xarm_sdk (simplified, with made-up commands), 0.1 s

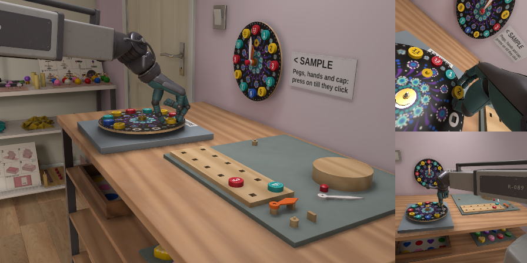R 723 236 65, 2 -1 -100, 98 -21 2, 34, tips 15 23 122, 24 72 123, 6 73 123, -8 28 67, -17 31 59. Base. Camera 137 -738 350, 55 79 -27, 82 -57 2
arm.set_servo_cartesian([723.2, 236.0, 65.4, 179.0, 0.6, 78.1])
arm.set_gripper_position(311)
arm.move_thumb(14.8, 23.3, 121.5)
arm.move_index(24.0, 72.2, 122.7)
arm.move_middle(6.1, 72.6, 122.6)
arm.move_ring(-7.7, 28.3, 67.0)
arm.move_little(-17.4, 31.1, 58.7)
base.move(0.0, 0.0, 0.0)

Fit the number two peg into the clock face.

arm.set_servo_cartesian([723.5, 236.0, 69.2, 179.0, 0.5, 78.1])
arm.set_gripper_position(380)
arm.move_thumb(14.8, 17.3, 121.5)
arm.move_index(24.0, 77.2, 122.6)
arm.move_middle(6.1, 77.6, 122.6)
arm.move_ring(-8.7, 30.3, 76.0)
arm.move_little(-17.4, 32.1, 67.7)
base.move(0.1, 0.0, 0.0)
